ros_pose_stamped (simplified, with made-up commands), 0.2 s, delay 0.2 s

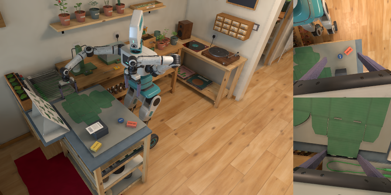R 607 -351 21, 0 0 -100, 100 -3 0, 128. L 350 290 322, 0 0 -100, 0 100 0, 128. Base. Camera 1168 1281 1307, -54 -55 -63, -74 67 5
right_pose: {position: {x: 0.6071, y: -0.3509, z: 0.0214}, orientation: {x: -0.718, y: -0.696, z: -0.002, w: 0.001}}
right_gripper: {position: 0.1280}
left_pose: {position: {x: 0.3500, y: 0.2904, z: 0.3215}, orientation: {x: 0.000, y: -1.000, z: 0.000, w: 0.000}}
left_gripper: {position: 0.1280}
base: {forward: 0.0000, left: 0.0000, turn_left: 0.000}

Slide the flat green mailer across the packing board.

right_pose: {position: {x: 0.6073, y: -0.3508, z: 0.0217}, orientation: {x: -0.718, y: -0.696, z: -0.003, w: 0.001}}
right_gripper: {position: 0.1080}
left_pose: {position: {x: 0.3499, y: 0.2903, z: 0.3216}, orientation: {x: 0.000, y: -1.000, z: 0.000, w: 0.000}}
base: {forward: -0.0002, left: 0.0000, turn_left: 0.000}
